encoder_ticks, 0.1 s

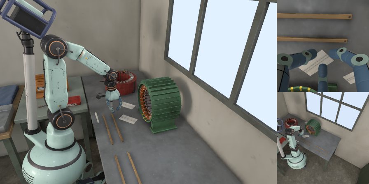R joints 17 -11 133 1 44 -44, 280 -95 84, 3 -6 -100, 89 46 0, 26, tips 0 -21 146, 18 11 147, -18 11 147. Torso joints 143. Base. Camera -467 -828 810, 70 51 -50, 60 -80 2
2238,1927,3556,2057,2554,1547,26,0,-21,146,18,11,147,-18,11,147,143,0,0,2048

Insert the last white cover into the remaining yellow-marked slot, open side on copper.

2194,1915,3569,2048,2559,1698,26,0,-21,146,18,10,147,-18,10,146,143,0,0,2048
